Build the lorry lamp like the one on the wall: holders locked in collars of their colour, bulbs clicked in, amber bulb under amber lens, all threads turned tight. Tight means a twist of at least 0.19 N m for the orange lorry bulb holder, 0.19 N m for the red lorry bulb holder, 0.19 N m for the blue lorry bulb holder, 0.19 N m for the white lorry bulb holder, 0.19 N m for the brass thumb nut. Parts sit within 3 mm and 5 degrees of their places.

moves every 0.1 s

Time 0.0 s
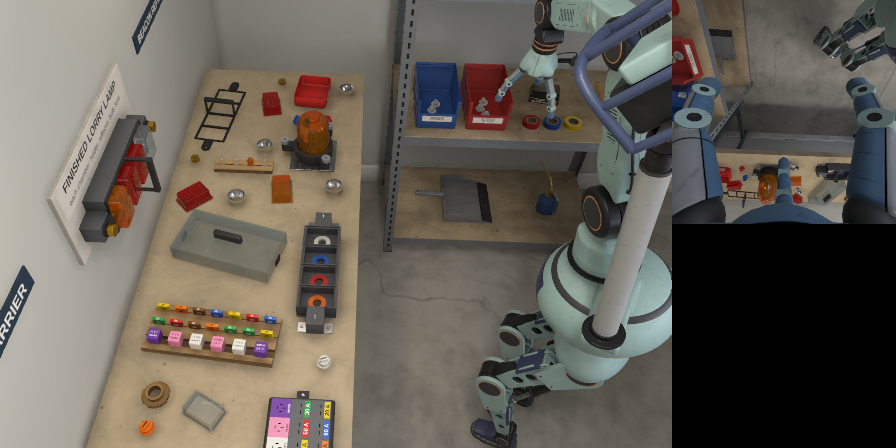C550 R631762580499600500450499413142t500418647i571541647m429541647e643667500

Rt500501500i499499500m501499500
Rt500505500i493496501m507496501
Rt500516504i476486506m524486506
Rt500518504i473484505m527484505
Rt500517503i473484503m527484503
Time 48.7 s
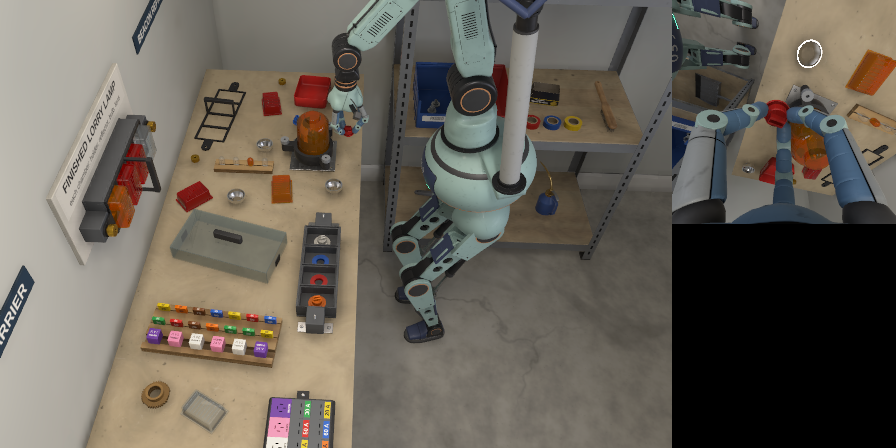C550 R509791582500600502402500518020t500471646i511506646m489506647e569665583

R499502443498498500500
R499504443498497500500
R498506442
R497507442499498500500
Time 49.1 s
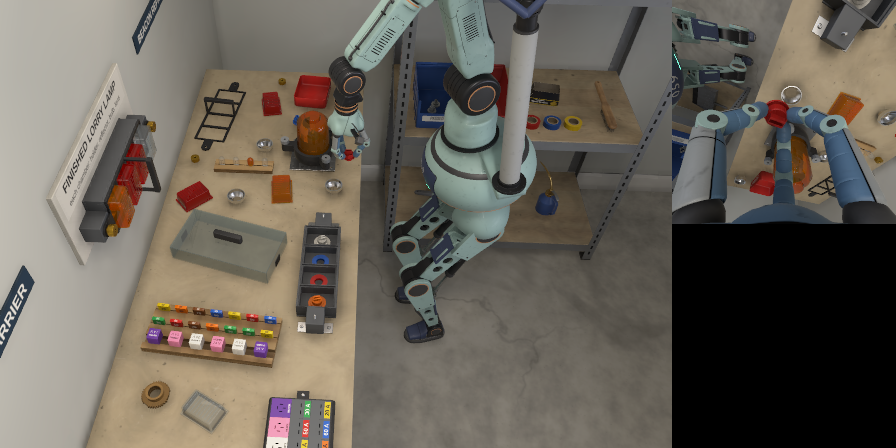C550 R508792555500600501401500514020t500471646i511506646m489506647e565667578

R496508442499497500500
R496510443
R495511444499498500500
R494512444499497500500
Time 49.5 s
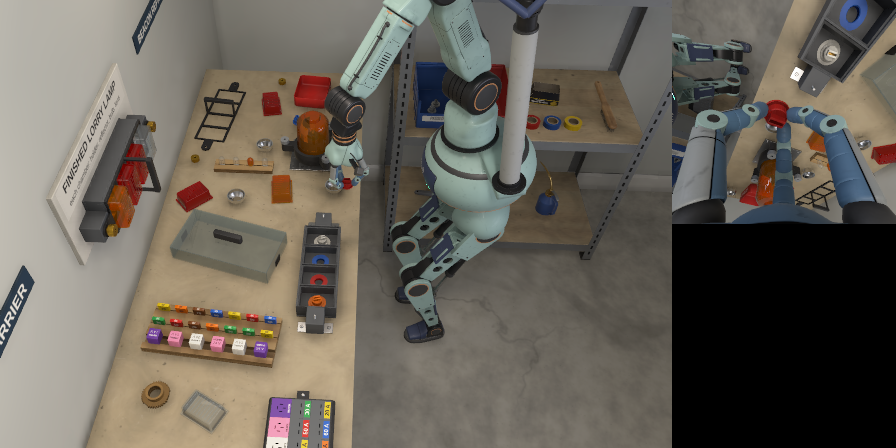C550 R507796531500600502401500511020t500471646i511506646m489506647e556672568

R493513445
R491515445498498500500
R490516445499497500500
R488517447499498500500
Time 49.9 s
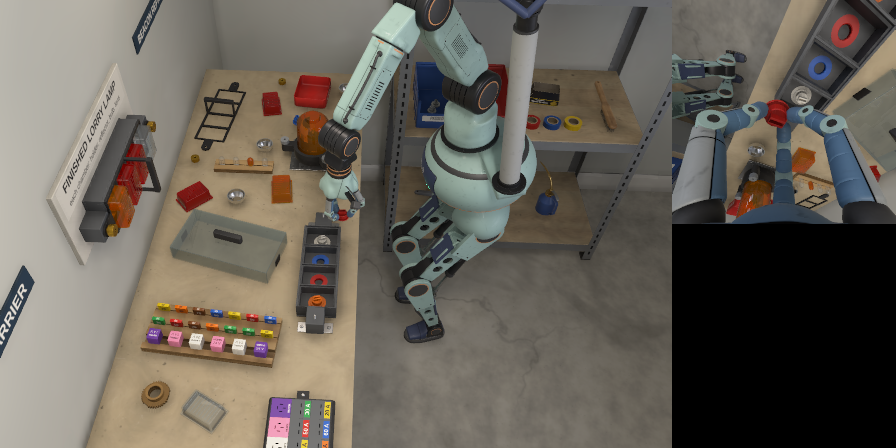C550 R503801508500600501400500507020t500471646i511506646m489506647e548680554

R486518447
R483520449
R480522452
R475524461
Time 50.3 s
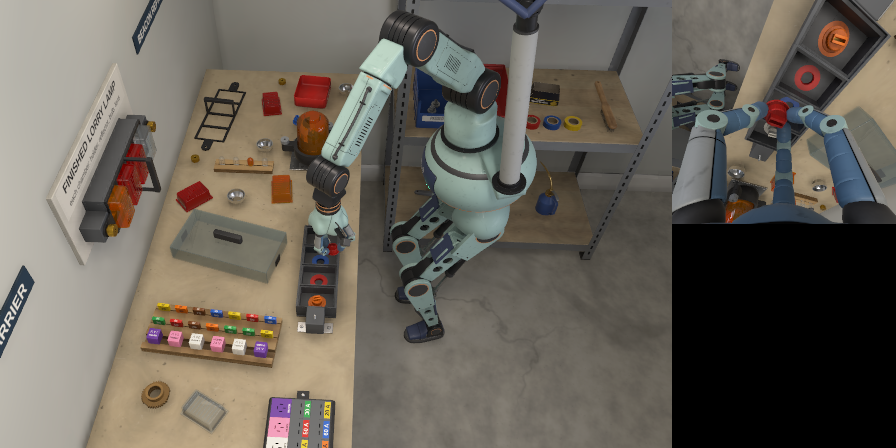C550 R496809487501600501400501506020t500471646i511506646m489506647e540693539

R472525470
R479522484
R489518494
R496510499
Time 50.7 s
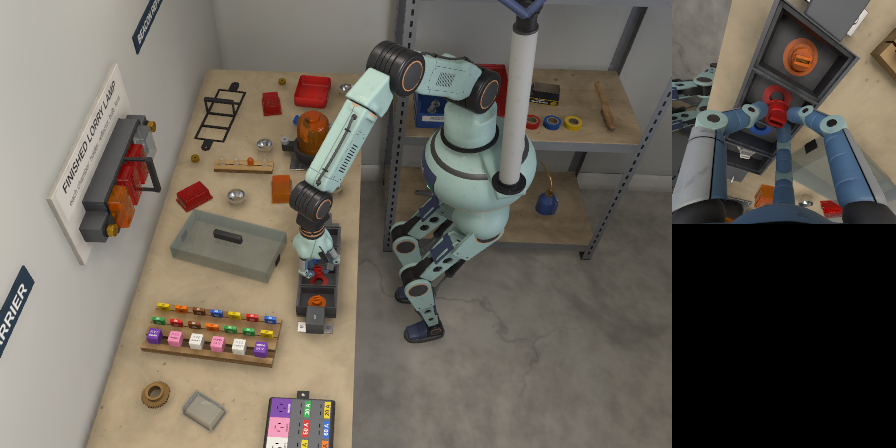C550 R488818478501600501400501506020t500471646i511506646m489506647e534706532

R499504500
hold
hold
hold
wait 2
